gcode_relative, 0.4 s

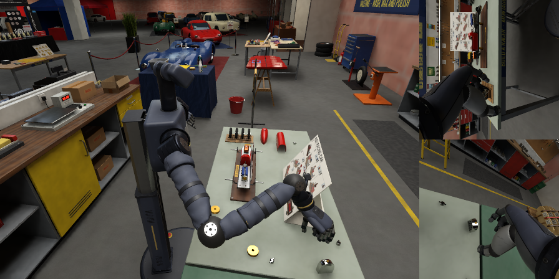R 558 -484 175, 0 1 -100, 75 -66 -1, 43, tips 15 7 124, 16 85 125, 6 44 74, -10 40 66, -21 39 60. L 146 536 147, 50 30 -81, -50 87 1, 44, tips 15 -6 125, 15 -87 126, 6 -43 74, -10 -40 66, -21 -40 59. Base. Camera 142 -1000 892, 7 87 -49, 99 -10 -3

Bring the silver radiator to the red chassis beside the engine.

T1 G91 G1 X28.5 Y-16.8 Z-22.9 A0.1 B-0.1 C-25.5 S24.2
T1 M100 (thumb) 0.4 12.2 -1.5
T1 M100 (index) 0.5 -13.1 -1.5
T1 M100 (middle) 0.2 0.5 -1.9
T1 M100 (ring) 0.0 -0.1 -0.9
T1 M100 (little) -0.1 0.5 -1.0
T2 G91 G1 X0.0 Y0.0 Z0.0 A0.0 B0.0 C0.0 S43.9
